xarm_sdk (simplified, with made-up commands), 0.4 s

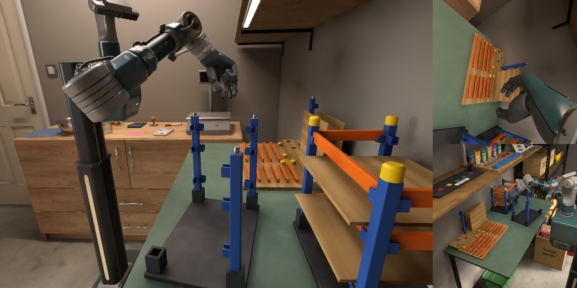R 504 -178 316, 35 -29 -89, 54 84 -5, 34, tips 15 23 125, 24 73 126, 6 71 125, -10 40 66, -21 39 60. Base. Camera 526 -945 400, -7 95 -31, 100 7 -2
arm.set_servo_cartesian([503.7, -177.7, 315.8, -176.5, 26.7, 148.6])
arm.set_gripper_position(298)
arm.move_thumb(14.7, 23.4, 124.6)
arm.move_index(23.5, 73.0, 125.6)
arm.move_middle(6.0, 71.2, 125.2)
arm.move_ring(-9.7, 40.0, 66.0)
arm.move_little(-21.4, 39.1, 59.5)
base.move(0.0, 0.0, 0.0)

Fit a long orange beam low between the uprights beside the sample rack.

arm.set_servo_cartesian([550.9, -87.0, 296.1, -173.5, 21.9, 134.0])
arm.set_gripper_position(60)
arm.move_thumb(15.3, 37.2, 122.5)
arm.move_index(23.1, 60.1, 124.6)
arm.move_middle(6.0, 60.2, 124.2)
arm.move_ring(-9.7, 40.0, 65.3)
arm.move_little(-20.9, 39.5, 58.9)
base.move(-0.1, 0.1, 0.0)
